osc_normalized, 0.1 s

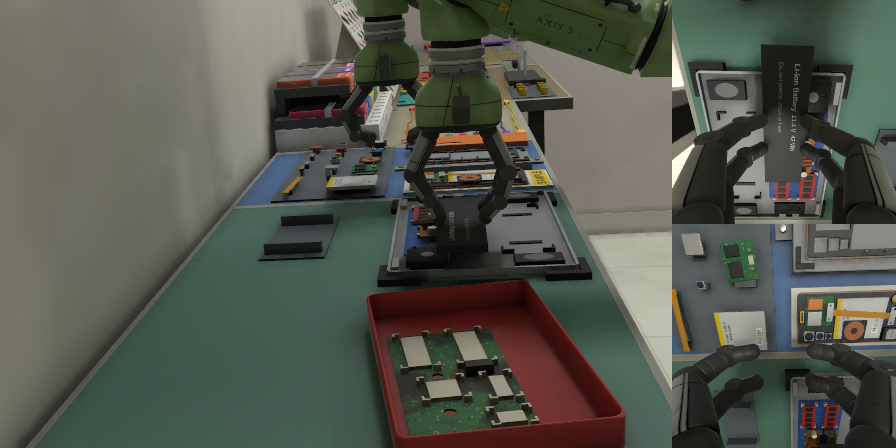R 484 -163 74, 0 0 -100, -100 1 0, 45, tips 19 -31 131, 18 30 131, -18 30 130, -18 -30 130. L 395 136 60, 1 1 -100, 100 -2 1, 34, tips 18 25 146, 18 -26 146, -18 -26 146, -18 27 146. Base. Camera 419 1044 324, 12 -95 -29, -99 -10 -8

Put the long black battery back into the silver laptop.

[0.000, 0.000, 0.000, 0.000, 0.000, 0.000, 0.28, 0.000, 0.000, 0.000, 0.000, 0.000, 0.000, 0.000, 0.000, 0.000, 0.000, 0.000, 0.000, -0.091, -0.108, -0.003, 0.000, 0.000, 0.000, 0.69, 0.000, 0.000, 0.000, 0.000, 0.000, 0.000, 0.000, 0.000, 0.000, 0.000, 0.000, 0.000, 0.000, 0.000, 0.000]
